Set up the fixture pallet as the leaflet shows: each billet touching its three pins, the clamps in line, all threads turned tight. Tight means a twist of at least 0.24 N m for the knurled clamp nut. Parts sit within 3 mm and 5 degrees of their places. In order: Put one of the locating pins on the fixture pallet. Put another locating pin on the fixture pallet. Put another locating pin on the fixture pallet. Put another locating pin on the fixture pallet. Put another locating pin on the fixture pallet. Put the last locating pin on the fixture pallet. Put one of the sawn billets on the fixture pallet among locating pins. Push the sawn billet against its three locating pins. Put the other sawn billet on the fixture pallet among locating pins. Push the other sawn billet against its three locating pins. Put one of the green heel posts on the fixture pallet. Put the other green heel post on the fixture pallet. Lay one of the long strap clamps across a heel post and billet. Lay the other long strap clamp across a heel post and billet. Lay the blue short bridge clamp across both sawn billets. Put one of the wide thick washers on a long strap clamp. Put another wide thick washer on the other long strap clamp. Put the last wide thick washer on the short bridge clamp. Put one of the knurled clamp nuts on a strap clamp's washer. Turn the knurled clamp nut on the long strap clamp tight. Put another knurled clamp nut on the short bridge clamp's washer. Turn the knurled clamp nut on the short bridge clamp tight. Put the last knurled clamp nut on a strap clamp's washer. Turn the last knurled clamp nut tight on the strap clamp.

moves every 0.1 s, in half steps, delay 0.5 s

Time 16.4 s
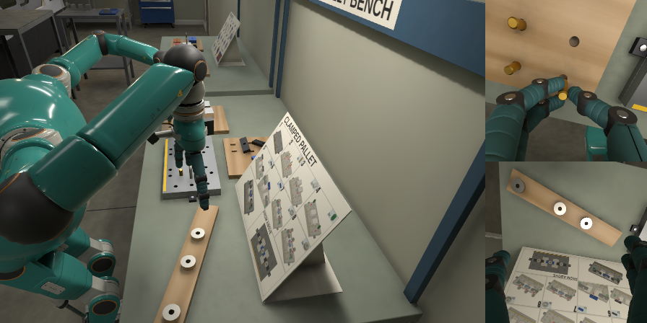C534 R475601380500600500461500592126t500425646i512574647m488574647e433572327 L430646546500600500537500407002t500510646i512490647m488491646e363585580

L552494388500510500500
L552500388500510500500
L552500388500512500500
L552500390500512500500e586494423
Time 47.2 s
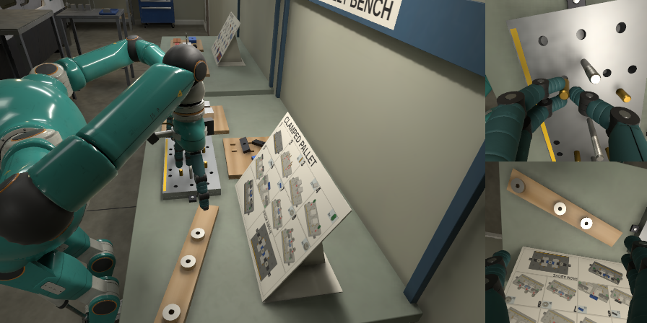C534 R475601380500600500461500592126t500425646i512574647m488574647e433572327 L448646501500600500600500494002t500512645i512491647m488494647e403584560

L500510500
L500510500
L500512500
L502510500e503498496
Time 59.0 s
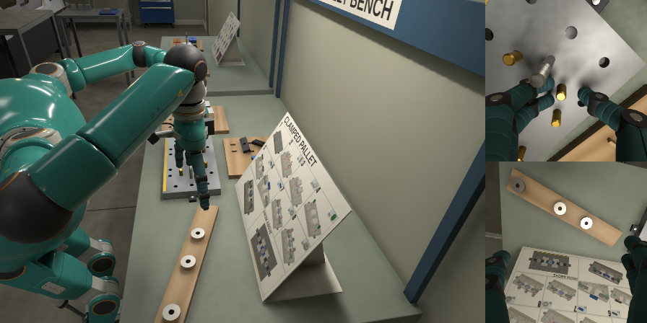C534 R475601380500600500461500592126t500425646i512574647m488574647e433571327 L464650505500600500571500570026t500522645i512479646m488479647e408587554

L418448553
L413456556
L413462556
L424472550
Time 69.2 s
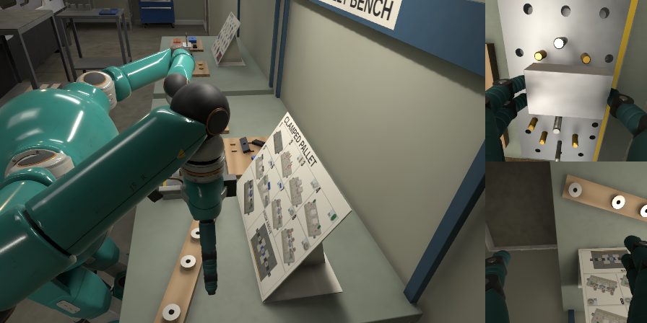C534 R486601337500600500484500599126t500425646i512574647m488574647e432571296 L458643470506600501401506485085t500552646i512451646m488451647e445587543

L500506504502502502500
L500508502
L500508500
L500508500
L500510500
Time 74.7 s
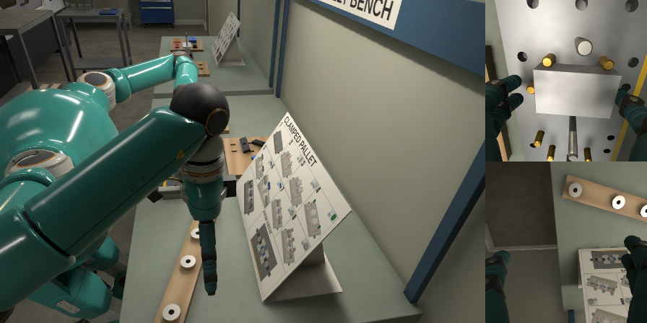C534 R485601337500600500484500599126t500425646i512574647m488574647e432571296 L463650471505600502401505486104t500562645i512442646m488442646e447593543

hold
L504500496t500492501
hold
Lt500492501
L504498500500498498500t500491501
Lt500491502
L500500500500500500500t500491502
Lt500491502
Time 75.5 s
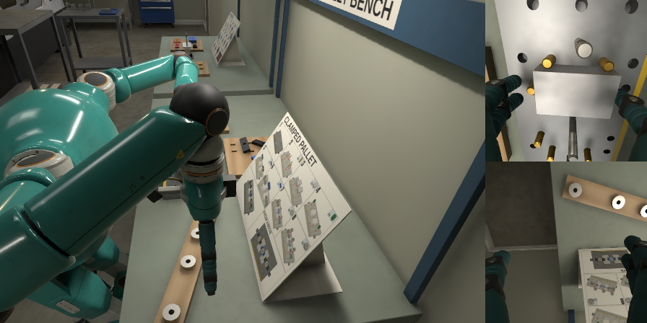C534 R485601337500600500484500599126t500425646i512574647m488574647e432571296 L463650470505600502401505486103t500562645i512442646m488442646e447593542

Lt500491501
hold
hold
L506500499t500499501i500494500m500494500
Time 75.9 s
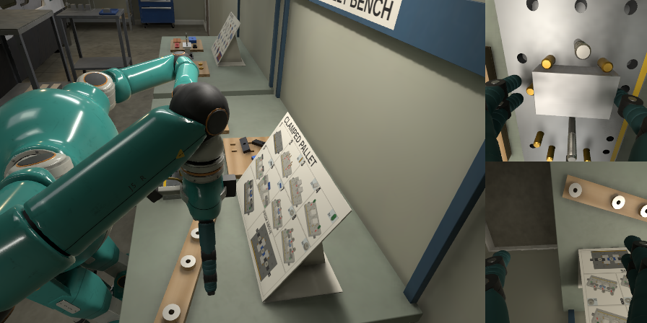C534 R485601337500600500484500599126t500425646i512574647m488574647e432571296 L462650470505600502401506486102t500561645i512442646m488442646e447593542

L508500499500498498500t500501501
L508498499t500501501m500496500
Lt500500501
Lt500499501
L502500500t500499501
L502488500
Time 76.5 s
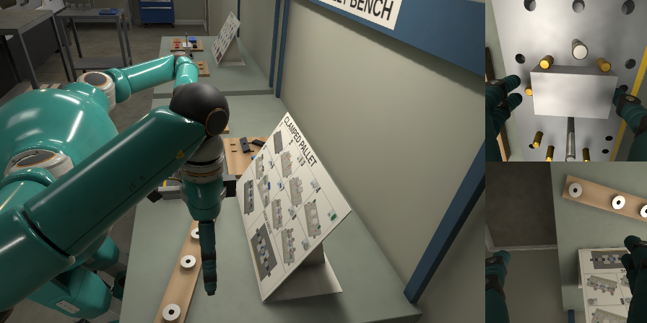C534 R485601337500600500484500599126t500425646i512574647m488574647e432571296 L462650470505600502401505486105t500560646i512439646m488439646e447593542

L502468500t500499500
L500446518500480500500
L499428550500446500500
L496434585500422500500t500501499
L495458611500414500500t500502499
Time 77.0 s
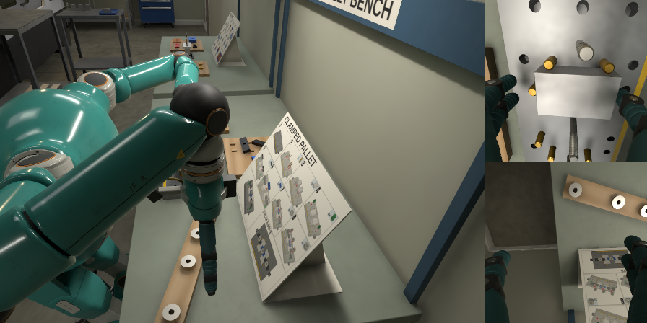C534 R486601337500600500484500599126t500425646i512574647m488574647e432571296 L463650470505600502401506486111t500564646i512436646m488436646e447592542

L494484625500412500500e382474564
L494496629500412500500e375474554
L495498631500412500500e379476540
L492500629500412500500
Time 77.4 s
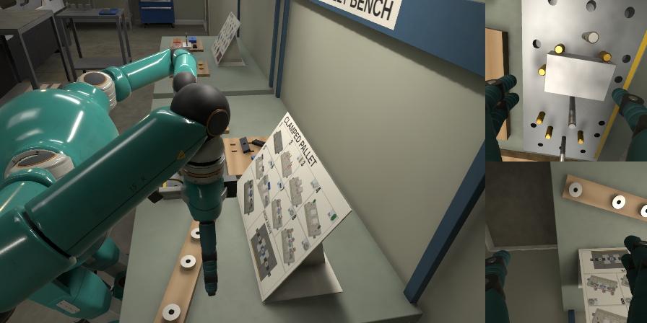C534 R486601337500600500484500599126t500425646i512574647m488574647e432571296 L463640475505600503405506468110t500563646i512436646m488436646e443587545

L494498629502412500500
L494502629502412500500
L494502629502414500500
L494500629502414500500
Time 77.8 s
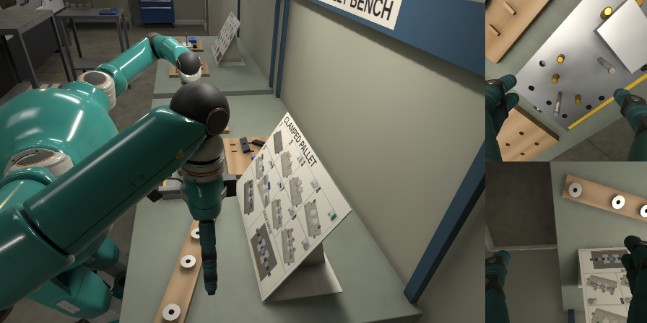C534 R486601337500600500484500599126t500425646i512574647m488574647e432572296 L462634504502600505451505413111t500565646i512436646m488436646e412579561

L494500629502414500500
L492500629502412500500
L492502629502412500500
L494502629502414500500
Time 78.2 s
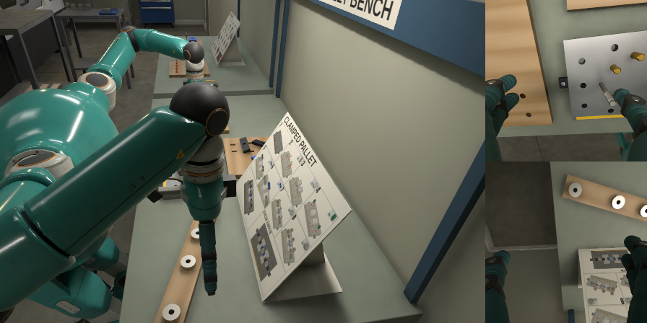C534 R485601337500600500484500599126t500425646i512574647m488574647e431571296 L461634528499600505507505400112t500565646i512436646m488436646e397576563

L494508627502414500500
L494520625504414500500
L496536603504422502500
L498552566502438500500
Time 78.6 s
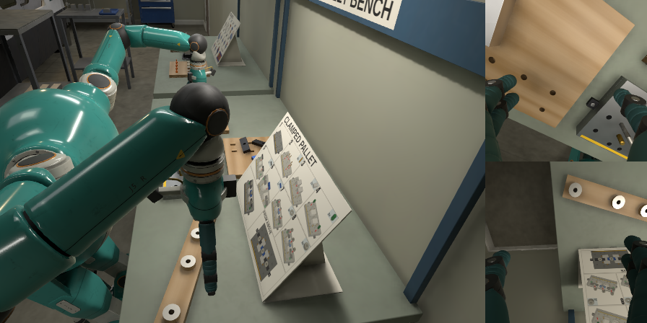C534 R486601337500600500484500599126t500425646i512574647m488574647e431571296 L459634559496600502572505431112t500565646i512436646m488436646e387574562

L499550534502460500500
L499526512
L502506500502498500500
hold
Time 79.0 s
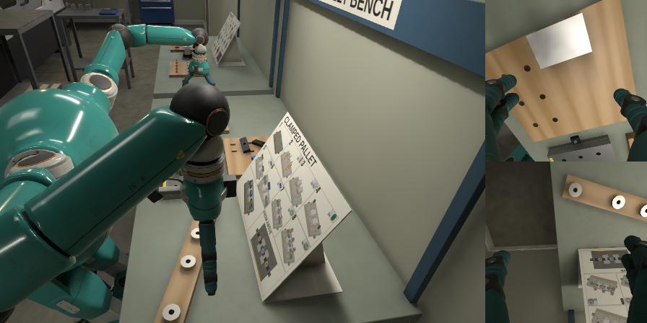C534 R486601337500600500484500599126t500425646i512574647m488574647e432571296 L458637586495600500599505488112t500565646i512436646m488436646e391577563

hold
hold
L500510500t500495500i500505500m500505500
L500520498m500506500
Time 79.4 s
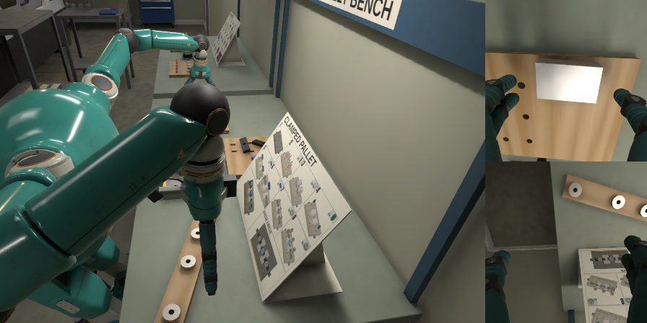C534 R486601337500600500484500599126t500425646i512574647m488574647e432571296 L458645593495600499599505513112t500565646i512436646m488436646e393579564

L500530498t500496500i500506500m500506500
L500534498t500498500i500506500m500506500
L498532500t500498500i500506500m500506500
L498522500t500498500i500506500m500506500
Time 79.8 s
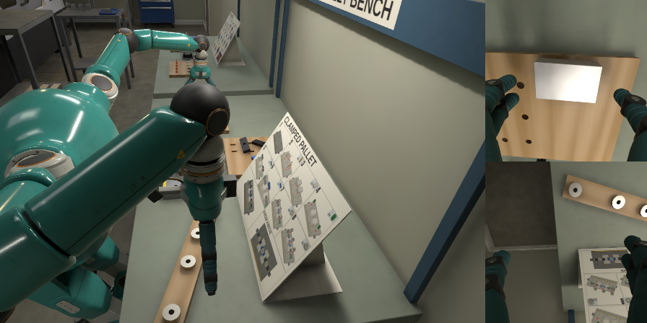C534 R486601337500600500484500599126t500425646i512574647m488574647e432571296 L458645593495600499599505513111t500565646i512436646m488437646e393579564

L500512500t500497500i500506500m500506500
Lt500496500i500506500m500506500
L500500500t500496500i500501501m500501501
Lt500496500
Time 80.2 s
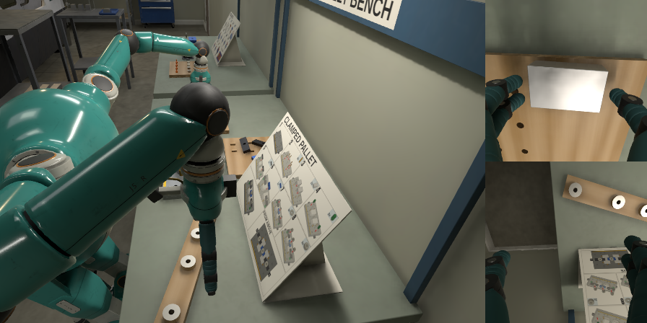C534 R486601337500600500484500599126t500425646i512574647m488574647e432571296 L458651592495600499599505512098t500560646i512444646m488444646e393580564

Lt500499500i500502500m500502500
Lt500493501i500508500m500508500
L500500500t500486501i500513500m500513500
Lt500480500i500515500m500515500
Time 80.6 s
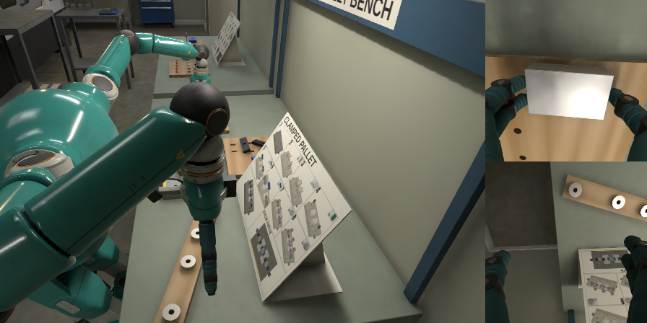C534 R485601337500600500484500599126t500425646i512574647m488574647e432571296 L458653592495600499599505512089t500556646i512450646m488450646e394581564

hold
Lt500480499i500516499m500516499
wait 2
L500488500
L500472498500504500500
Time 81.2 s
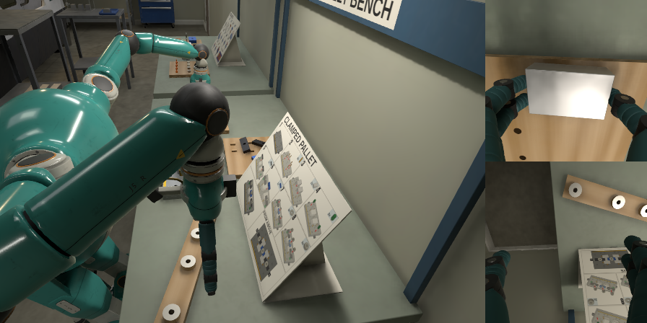C534 R486601337500600500484500599126t500425646i512574647m488574647e432571296 L458653592495600499599505512085t500553646i512451647m488451647e394580564

L502442496500524500500
L501418486500546500500
L499410464500566500500
L498418438500580500500
L498442416498586500500
L499464402498586502500
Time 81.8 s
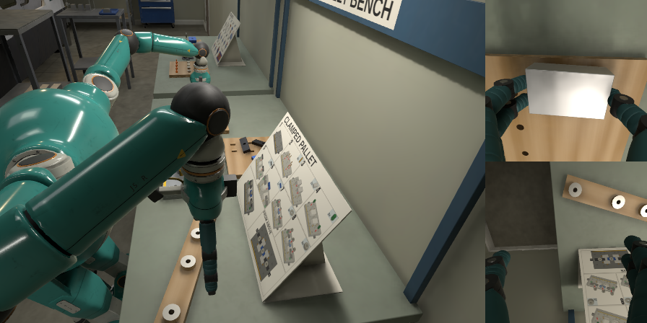C534 R486601337500600499484501599126t500425646i512574647m488574647e432572296 L458650592495600500599505509085t500553646i512452647m488452647e393580564

L498482394500586502500
L498492392500586500500
L495496390498586500500
L497498390498584500500
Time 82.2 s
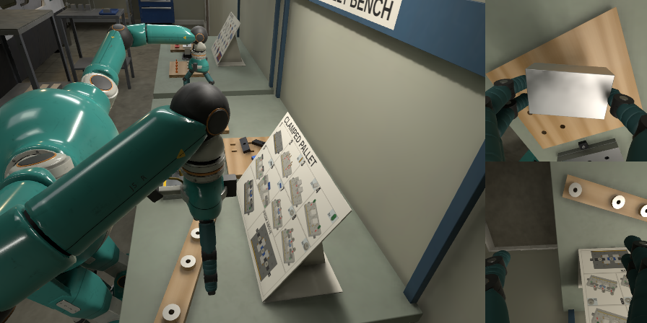C534 R486601337500600500484500599126t500425646i512574647m488574647e432571296 L457631580496600503587505451085t500553646i512452647m488452647e387574562

L497498390498584500500
L497498390498586500500
L498498392498586500500
L497498390498586500500
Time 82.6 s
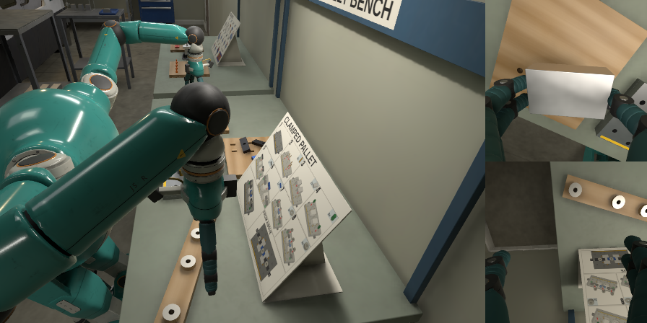C534 R486601337500600499484500599126t500425646i512574647m488574647e432571296 L457629560498600506548506412085t500553646i512452647m488452647e384572561

L497498390498584500500
L498498392498584502500e565516504
L498500392498584502500e578516498
L498506392498586500500
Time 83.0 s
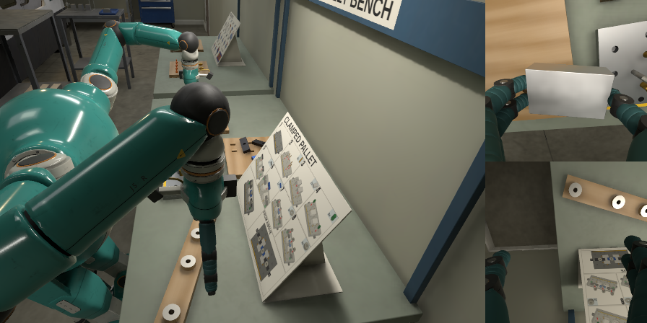C534 R486601337500600499484501599126t500425646i512574647m488574647e432571296 L456629537501600507486507401085t500553646i512452647m488452647e385572561

L496526400498586500500
L498544416498580500500
L497558450498550500500
L498560482500518500500
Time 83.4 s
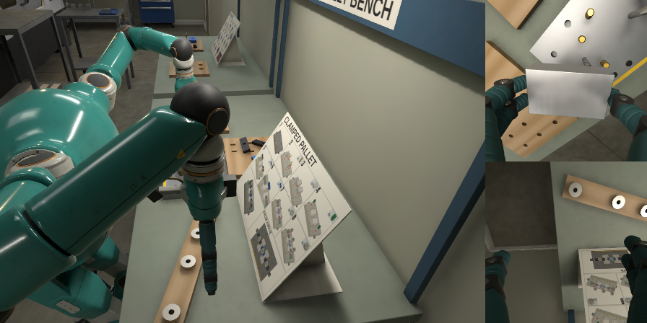C534 R486601337500600499484501599126t500425646i512574647m488574647e432571296 L455629514505600505430507429085t500553646i512452647m488452647e397576562

L498538498
hold
hold
L500496500498500500500
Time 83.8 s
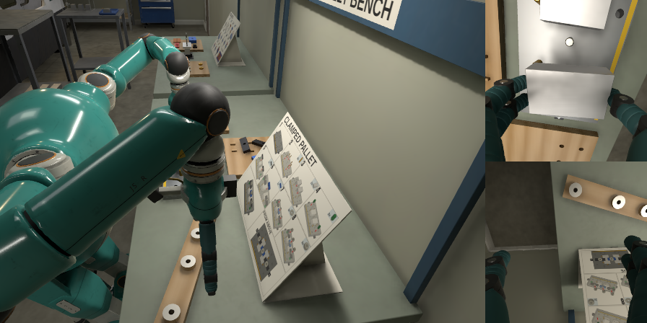C534 R486601337500600499484501599126t500425646i512574647m488574647e432571296 L455637494506600501402506481085t500553646i512452647m488452647e416582560

hold
hold
L500500500
L502504500
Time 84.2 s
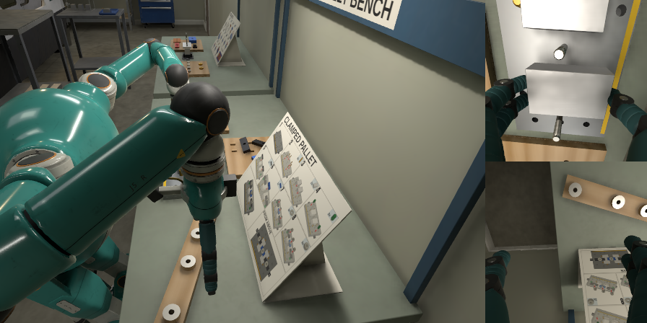C534 R486601337500600500484500599126t500425646i512574647m488574647e431571296 L454644493506600501401506484085t500553646i512452647m488452647e419586560

L502506500
L502508502500502500500
L502510502
L500510500
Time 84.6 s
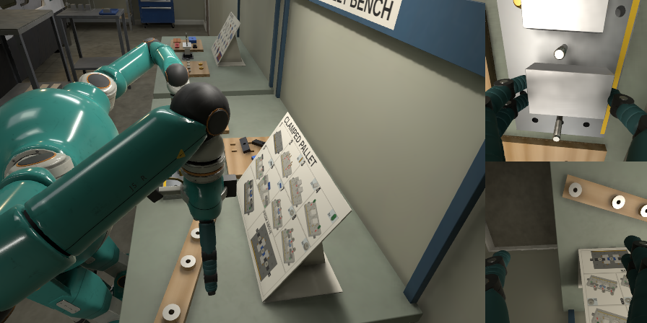C534 R486601337500600500484500599126t500425646i512574647m488574647e431571296 L454643493506600501401506484085t500553646i512452647m488452647e418586560

L500508498
L500508500
L500510500
L500510500
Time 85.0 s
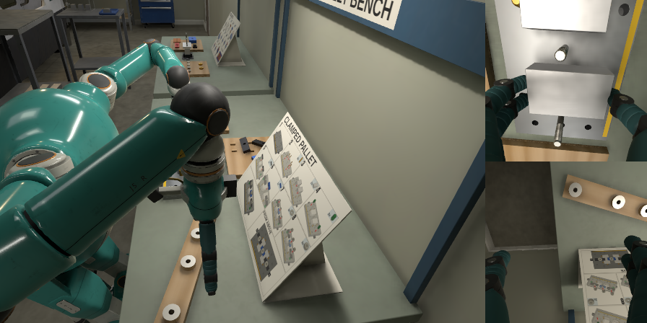C534 R486601337500600500484500599126t500425646i512574647m488574647e431571296 L455646493506600500401506485085t500553646i512452647m488452647e418587560

L500510500
L500508500
L500506502
L502502504
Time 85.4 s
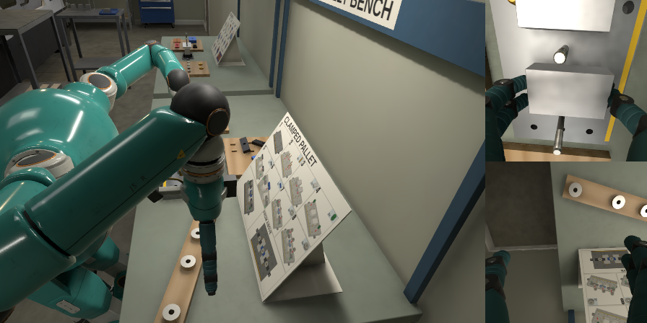C534 R486601337500600500484500599126t500425646i512574647m488574647e431571296 L455648493506600500401506485085t500553646i512452647m488452647e419588560

L505500506
L505500506
L504500504
hold
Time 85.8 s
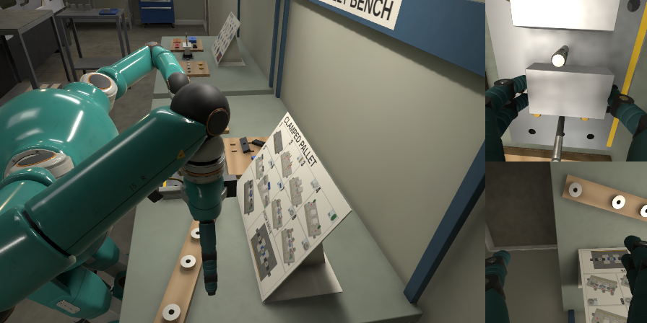C534 R486601337500600500484500599126t500425646i512574647m488574647e431571296 L455651493506600500401506485085t500553646i512452647m488452647e419590560

hold
L500500502
L500498500
hold
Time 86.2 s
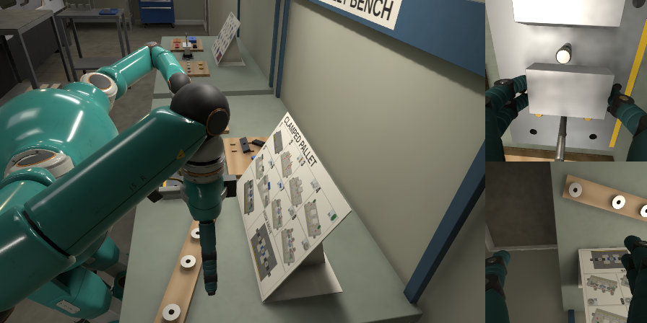C534 R486601337500600500484500599126t500425646i512574647m488574647e431571296 L456651494506600500401506485085t500554646i512452647m488452647e418590560

hold
hold
hold
L500500500t500489500i500508500m500509500
Lt500499500i500501500m500501500
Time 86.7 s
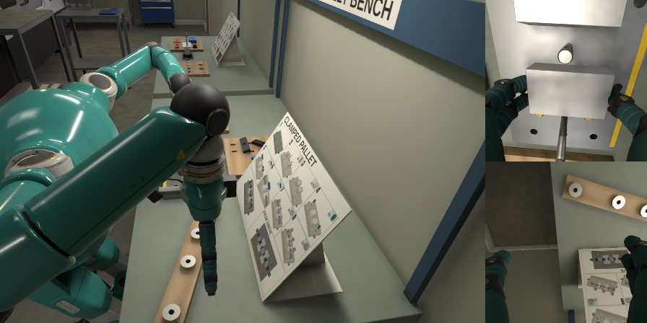C534 R486601337500600500484500599126t500425646i512574647m488574647e431571296 L456651494506600500401506485085t500554646i512452647m488452647e418590560

Lt500501500i500499500m500499500
Lt500502500i500497500m500497500
Lt500503500i500496500m500496500
Lt500506500i500492500m500492500
Lt500504500i500490500m500490500
Lt500501500i500490500m500490500
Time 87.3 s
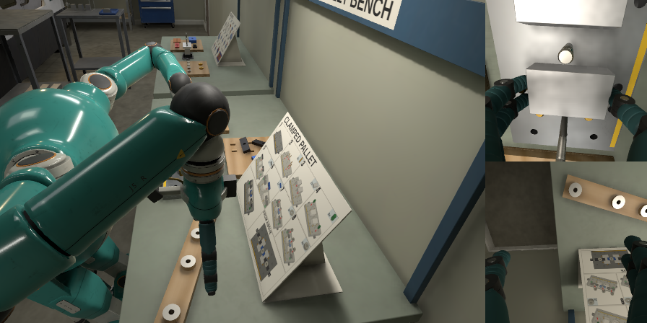C534 R486601337500600500484500599126t500425646i512574647m488574647e431571296 L456651494506600500401506485086t500555646i512452647m488452647e418590560

Li500492499m500492499
Lt500499500i500499500m500499500
L500500500i500502500m500502500
L504498502
